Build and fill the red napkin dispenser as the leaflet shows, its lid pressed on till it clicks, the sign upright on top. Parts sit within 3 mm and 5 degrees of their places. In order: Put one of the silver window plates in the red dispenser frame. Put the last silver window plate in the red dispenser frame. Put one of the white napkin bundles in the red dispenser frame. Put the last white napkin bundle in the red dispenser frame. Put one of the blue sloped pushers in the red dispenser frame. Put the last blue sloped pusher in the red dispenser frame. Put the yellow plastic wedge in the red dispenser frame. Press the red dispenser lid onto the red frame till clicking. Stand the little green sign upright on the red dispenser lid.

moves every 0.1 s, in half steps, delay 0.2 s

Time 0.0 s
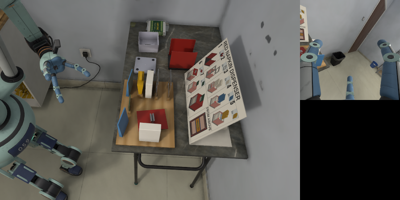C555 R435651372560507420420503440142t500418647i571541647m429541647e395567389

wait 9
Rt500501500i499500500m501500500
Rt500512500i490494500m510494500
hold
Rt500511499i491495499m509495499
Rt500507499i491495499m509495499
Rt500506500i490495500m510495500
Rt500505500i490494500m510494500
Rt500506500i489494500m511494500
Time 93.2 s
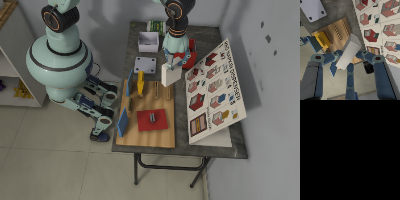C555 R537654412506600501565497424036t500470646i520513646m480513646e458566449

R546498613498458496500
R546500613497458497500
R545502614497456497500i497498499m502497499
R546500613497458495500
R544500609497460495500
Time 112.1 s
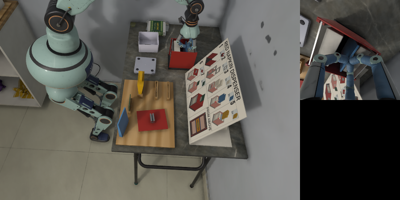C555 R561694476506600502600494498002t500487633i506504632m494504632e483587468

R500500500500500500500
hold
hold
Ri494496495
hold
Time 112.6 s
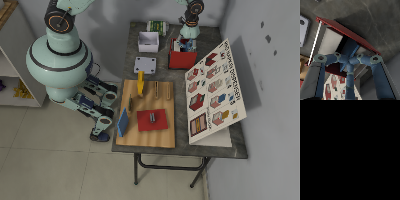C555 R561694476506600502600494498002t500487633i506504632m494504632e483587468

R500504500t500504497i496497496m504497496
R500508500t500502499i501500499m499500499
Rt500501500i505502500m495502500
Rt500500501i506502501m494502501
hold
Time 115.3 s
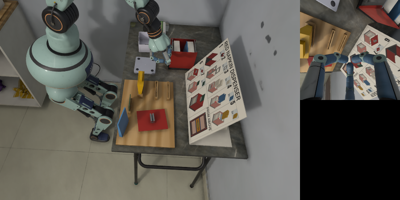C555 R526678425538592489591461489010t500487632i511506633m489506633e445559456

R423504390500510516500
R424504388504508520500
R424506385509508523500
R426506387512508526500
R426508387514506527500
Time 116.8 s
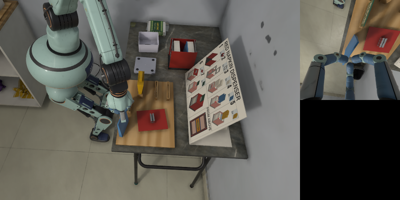C555 R484689365500600500597500474010t500487632i511506632m489507633e451571425

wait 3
R503508500t500495500i504503500m496502500
R503518500503500500500
R503522500m496502500
R501520498
R500518500i501500500
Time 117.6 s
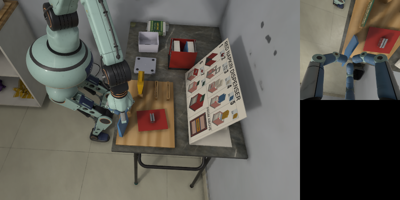C555 R484691365500600501597500474018t500483632i514509632m486508633e452573423

R499514502
R500508500
hold
hold
Rt500505500i496498500m505498500
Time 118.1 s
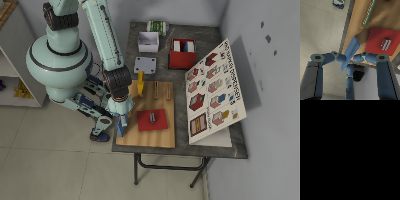C555 R484695365500600501597500474020t500482632i515509633m484509633e453574421

hold
Ri496498500m505498500
Rt500504500i496497500m505497500
Rt500504500i496497500m504497500
Rt500501501i496497500m504497500
Rt500498500i495497500m505497499
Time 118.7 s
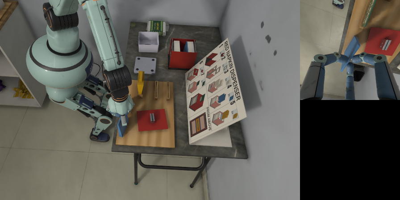C555 R484695365500600501597500474009t500487632i511506633m490506633e453574421

Ri495497499m505496499
Rt500501499i497498499m502498499
Rt500504498i497498497m503498497
Rt500507497i495497495m505497495
Ri494496494m506496494
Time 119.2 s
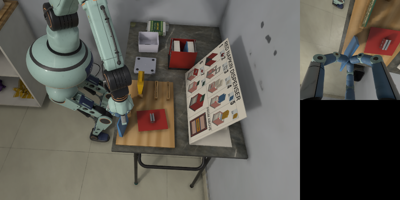C555 R484695365500600501597500474004t500486633i507504634m494504634e453574422

Rt500506497
hold
hold
hold
R500490500
R500478500
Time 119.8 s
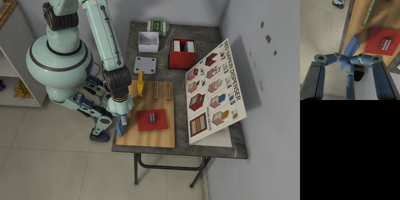C555 R484695365500600501597500474003t500487633i507505633m494505633e453574421

R500464500
R499452502
R502436504
R508428512
R526430538500498500500
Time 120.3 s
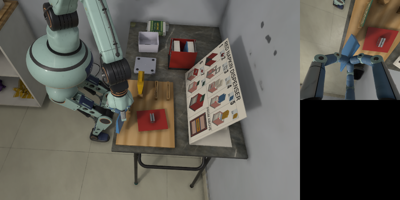C555 R484684366501600501597500474003t500488633i507505633m494505633e450569427

R545436567500496500500
R556444585500494500500
R560450590501494498500
R563454593501494498500
R563456596501494498500
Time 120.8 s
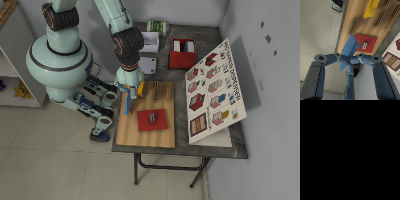C555 R496667384501600500598499478003t500488633i507505633m494505633e446562442

R565462597501494498500
R566470598501494498500
R569478601503494500500
R568486600503494500500
R568494602503494497500
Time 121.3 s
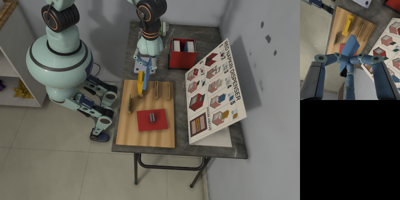C555 R514657410501600500599499483003t500488633i507505633m494505633e445560452

R568500602503494497500
R568500602501492498500
R569502604501492498500
R569502604501494498500
R569502604503494497500
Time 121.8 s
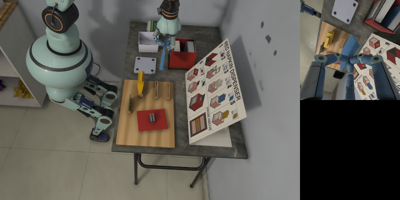C555 R532656438502600500599498490003t500488633i507505633m494505633e451562457

R569502601503494497500
R566502598501494498500
R561506592501494498500
R553508579501494498500
R542516559
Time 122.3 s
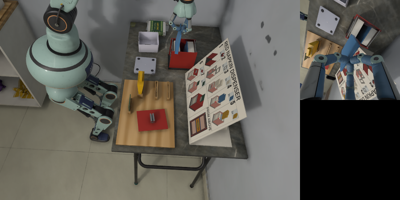C555 R549656466502600500600498495003t500488633i507505633m494505633e464569464

R531524544501498498500
R518526526
R507524511
R500514503501498498500
hold
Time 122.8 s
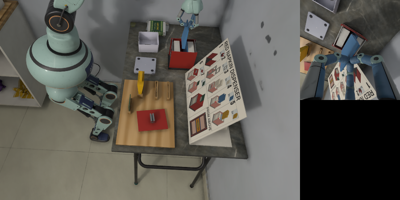C555 R556662476503600501600497497003t500488633i507505633m494505633e471575467

R500500500
hold
hold
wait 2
R500510500501500496500
R498522499502498491500
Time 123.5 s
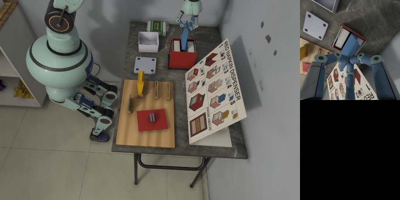C555 R556662476504600501600496498003t500488633i507505633m494505633e471575467

R496538499501498493500
R494552500
R494558500
R494560500
R494560500
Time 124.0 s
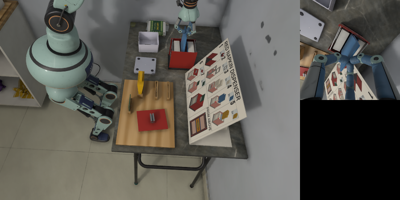C555 R556674476508600502600492499003t500488633i507505633m494505633e472575467

R494558500
R497552500
R497542500
R496532499
R496522499
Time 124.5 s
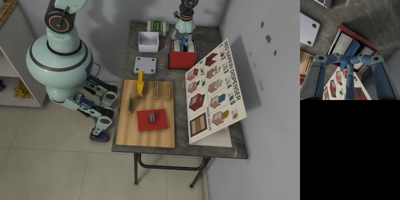C555 R555689476508600502600492498003t500488633i507505633m494505633e477580468

R497518500
R499516502
R499514502
R500514500
R500512500
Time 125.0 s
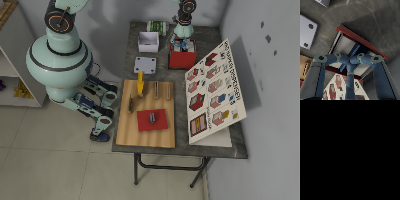C555 R554693476508600502600492498003t500488632i507505633m494505633e478581468

hold
hold
hold
R500500500
hold
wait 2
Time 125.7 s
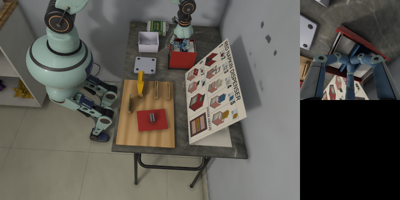C555 R554694476508600502600492498003t500488632i507505633m494505633e478581468

R500500500
hold
hold
hold
hold
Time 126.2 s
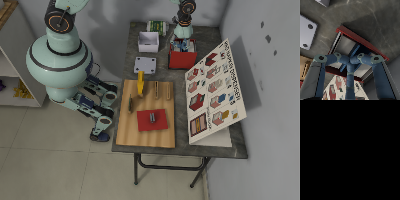C555 R554694476508600502600492498003t500488632i507505633m494505633e478581468

R500502500t500502499i497498498m503498498
R500506500t500499500i501500500m499500500
Rt500497500i502501500m498501500
hold
Rt500498501
hold
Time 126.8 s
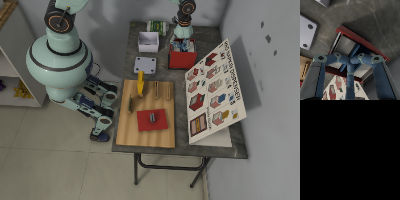C555 R554694476508600502600492498006t500487631i508506633m492506633e478581468

Rt500498502
hold
Rt500497503
hold
R500498500t500497503
R500494500t500497503
R500488500t500497502
R500484500
R497472497t500502499i502501500m497501500
R494456492500500497500t500504499
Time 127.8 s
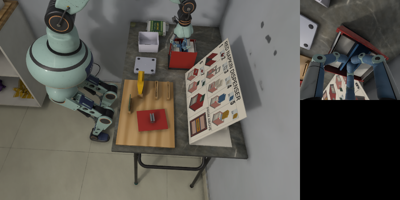C555 R554692476508600502600492498009t500484634i509506633m492506633e477580468

R472448471497500485500i502500500
R440452441496502471500m499500500
R417458419494502464500
R409464409494500464500
R407476405494500476500
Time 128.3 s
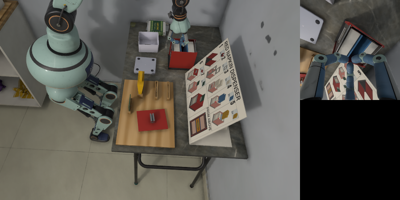C555 R545681467523597500597477498009t500488633i511506633m489507633e458565463

R407488402492502494500
R410498399494504513500
R411504398499504528500
R417508403505502541500
R425512412506500545500
